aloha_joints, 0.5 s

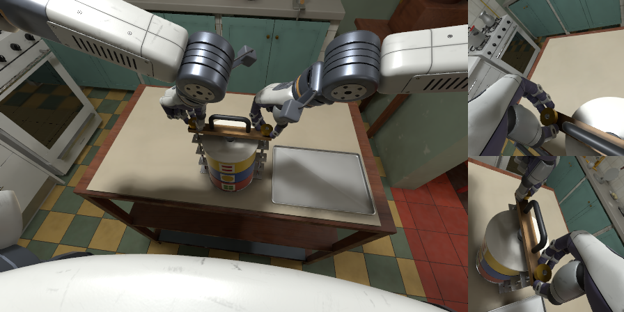R joints 117 38 -114 124 80 -42 42, 450 -28 242, 0 0 -100, 62 79 0, 23, tips 15 26 125, 24 64 125, 6 64 125, -10 40 60, -21 40 54. L joints 121 29 -116 126 83 -95 140, 450 148 242, 0 0 -100, -66 -76 0, 22, tips 15 -27 125, 24 -64 126, 6 -65 125, -9 -40 59, -21 -40 54. Torso joints 744. Base. Head 7 56. Camera 120 8 603, 56 7 -83, 13 -99 0
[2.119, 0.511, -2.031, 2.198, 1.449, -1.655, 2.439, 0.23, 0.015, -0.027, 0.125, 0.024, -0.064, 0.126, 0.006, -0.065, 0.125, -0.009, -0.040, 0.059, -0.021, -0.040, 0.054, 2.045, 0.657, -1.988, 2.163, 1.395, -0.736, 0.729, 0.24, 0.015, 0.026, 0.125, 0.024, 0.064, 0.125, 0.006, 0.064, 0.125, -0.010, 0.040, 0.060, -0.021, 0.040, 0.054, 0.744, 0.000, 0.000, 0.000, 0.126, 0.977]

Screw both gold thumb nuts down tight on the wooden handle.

[2.167, 0.879, -2.096, 2.368, 1.139, -1.117, 1.452, 0.08, 0.015, -0.040, 0.122, 0.023, -0.058, 0.123, 0.006, -0.061, 0.123, -0.010, -0.041, 0.057, -0.021, -0.041, 0.052, 2.034, 0.526, -1.920, 2.235, 1.149, -1.152, 1.550, 0.08, 0.015, 0.034, 0.123, 0.023, 0.062, 0.124, 0.006, 0.060, 0.124, -0.010, 0.042, 0.057, -0.021, 0.041, 0.053, 0.743, 0.000, 0.000, 0.000, 0.129, 0.976]
